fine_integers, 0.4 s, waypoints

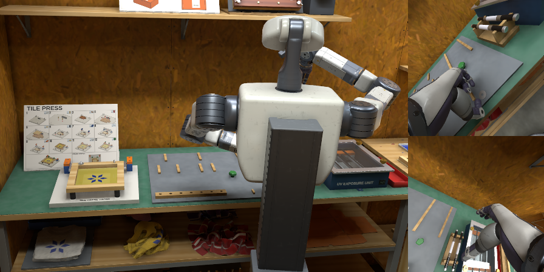R 612 -125 405, 0 0 -100, 100 0 0, 96, tips 15 -12 123, 21 106 124, 4 106 125, -13 107 122, -28 104 102. L 409 -37 33, 0 0 -100, -100 6 0, 20, tips 16 -22 106, 17 -72 107, 7 -44 74, -10 -40 66, -21 -39 59. Base. Camera -1201 210 869, 93 3 -36, 4 -100 4
61160,-12494,40543,-22213,-22213,0,9600,1497,-1202,12307,2111,10564,12424,396,10632,12533,-1254,10667,12163,-2815,10435,10223,40862,-3675,3332,-21558,22818,30,2038,1630,-2242,10638,1670,-7163,10740,660,-4396,7413,-962,-4036,6596,-2109,-3917,5948,0,0,0

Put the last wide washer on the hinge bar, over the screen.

61162,-12488,40538,-22213,-22214,0,9600,1492,-1200,12307,2112,10562,12425,393,10631,12533,-1256,10666,12164,-2816,10434,10224,40941,-3744,540,-21594,22852,-139,2040,1620,-2223,10637,1658,-7155,10743,658,-4395,7421,-965,-4039,6561,-2095,-3914,5915,-3,13,-3
